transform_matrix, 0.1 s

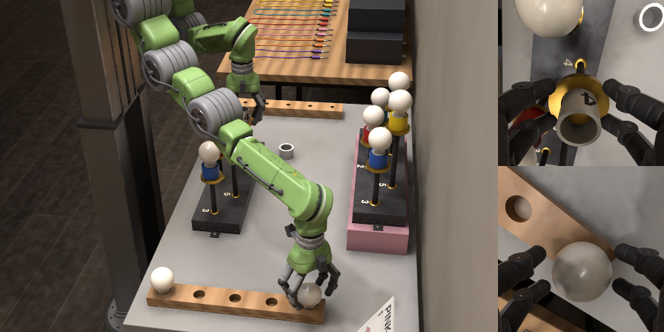R 515 -540 69, 0 0 -100, 77 64 0, 61, tips 19 -39 146, 18 38 147, -18 39 147, -18 -39 147. L 271 0 190, -1 0 -100, 98 18 -1, 41, tips 19 27 146, 18 -30 146, -18 -31 146, -18 27 146. Base. Camera 619 -1598 1121, -17 81 -56, 98 18 -4
right matrix: -0.644 0.765 -0.001 0.515 0.765 0.644 0.003 -0.540 0.002 0.001 -1.000 0.069; gripper: 0.061; thumb: 0.019 -0.039 0.146; index: 0.018 0.038 0.147; middle: -0.018 0.039 0.147; ring: -0.018 -0.039 0.147
left matrix: -0.175 0.984 -0.005 0.271 0.985 0.175 -0.001 0.000 0.000 -0.006 -1.000 0.190; gripper: 0.041; thumb: 0.019 0.027 0.146; index: 0.018 -0.030 0.146; middle: -0.018 -0.031 0.146; ring: -0.018 0.027 0.146
base: 0.000 0.000 0.000

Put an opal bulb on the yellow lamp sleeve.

right matrix: -0.644 0.765 -0.001 0.515 0.765 0.644 0.003 -0.540 0.003 0.001 -1.000 0.069; gripper: 0.044; thumb: 0.019 -0.028 0.147; index: 0.018 0.027 0.147; middle: -0.018 0.028 0.147; ring: -0.018 -0.028 0.147
left matrix: -0.167 0.986 -0.006 0.271 0.986 0.167 0.000 0.001 0.001 -0.006 -1.000 0.190; gripper: 0.028; thumb: 0.019 0.028 0.146; index: 0.018 -0.029 0.146; middle: -0.018 -0.030 0.146; ring: -0.018 0.026 0.146
